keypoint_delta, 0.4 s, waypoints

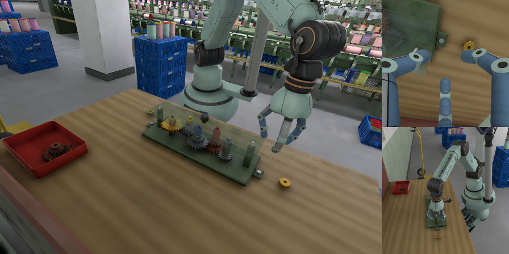R 253 310 428, -1 100 1, 65 1 -76, 51, tips 0 -34 146, 29 17 146, -29 17 146. Base. Camera 446, 4 55 83, 100 -8 0

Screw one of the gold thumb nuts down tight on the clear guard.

R549578464486501470517499527t500500500i500500500m500500500 B500500500
